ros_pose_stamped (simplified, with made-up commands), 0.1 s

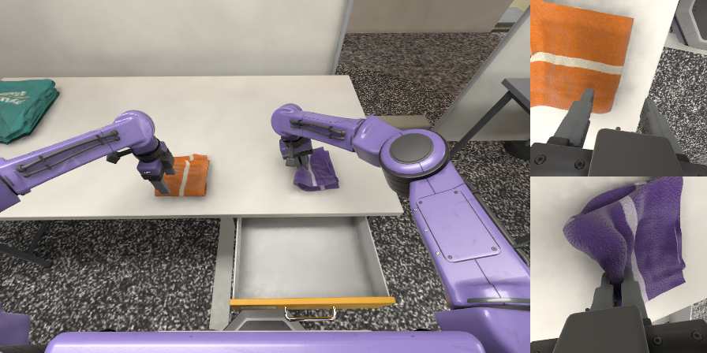R 616 -127 834, 1 -31 -95, 1 -95 31, 12. L 517 294 882, 0 0 -100, -100 -1 0, 59. Base. Head 0 54. Camera 123 0 1454, 58 0 -81, 0 -100 0
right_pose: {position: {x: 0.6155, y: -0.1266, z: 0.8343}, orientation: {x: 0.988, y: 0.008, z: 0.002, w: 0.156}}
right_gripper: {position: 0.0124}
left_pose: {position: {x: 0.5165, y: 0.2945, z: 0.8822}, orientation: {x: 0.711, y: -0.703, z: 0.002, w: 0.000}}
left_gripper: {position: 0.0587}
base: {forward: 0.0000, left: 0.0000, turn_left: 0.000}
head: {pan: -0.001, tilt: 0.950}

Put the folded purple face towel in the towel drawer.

right_pose: {position: {x: 0.6114, y: -0.1385, z: 0.8595}, orientation: {x: 0.989, y: 0.008, z: 0.003, w: 0.145}}
right_gripper: {position: 0.0071}
left_pose: {position: {x: 0.5166, y: 0.2942, z: 0.8821}, orientation: {x: 0.711, y: -0.703, z: 0.002, w: 0.000}}
base: {forward: -0.0002, left: 0.0000, turn_left: 0.000}
head: {pan: -0.003, tilt: 0.950}
